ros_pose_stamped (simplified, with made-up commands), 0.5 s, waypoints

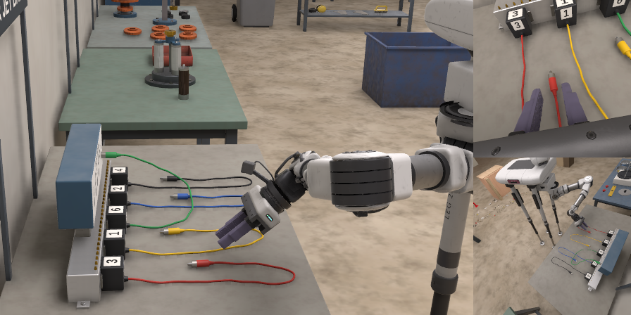R 645 -227 64, 75 -17 -64, -23 -97 0, 29. Base. Camera 1155 1042 760, -36 -86 -35, -93 38 3
pose: {position: {x: 0.6448, y: -0.2274, z: 0.0644}, orientation: {x: 0.900, y: -0.105, z: 0.421, w: 0.047}}
gripper: {position: 0.0285}
base: {forward: 0.0000, left: 0.0000, turn_left: 0.000}

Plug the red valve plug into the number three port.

pose: {position: {x: 0.6872, y: -0.2351, z: 0.0162}, orientation: {x: 0.901, y: -0.098, z: 0.419, w: 0.045}}
